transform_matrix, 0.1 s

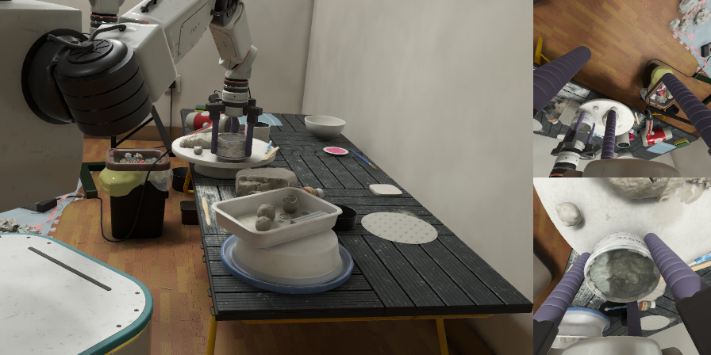R 725 25 96, 0 -1 -100, 82 57 0, 87. L 494 257 231, 0 0 -100, 0 100 0, 116. Camera -447 -851 529, 79 51 -33, 57 -82 9
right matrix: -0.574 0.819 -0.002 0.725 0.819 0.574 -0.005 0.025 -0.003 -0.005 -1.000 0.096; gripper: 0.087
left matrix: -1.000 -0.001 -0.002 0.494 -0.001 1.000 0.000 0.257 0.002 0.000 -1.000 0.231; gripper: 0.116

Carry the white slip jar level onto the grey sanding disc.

right matrix: -0.574 0.819 -0.002 0.725 0.819 0.574 -0.005 0.025 -0.003 -0.004 -1.000 0.109; gripper: 0.083
left matrix: -1.000 -0.001 0.000 0.494 -0.001 1.000 0.001 0.257 0.000 0.001 -1.000 0.231
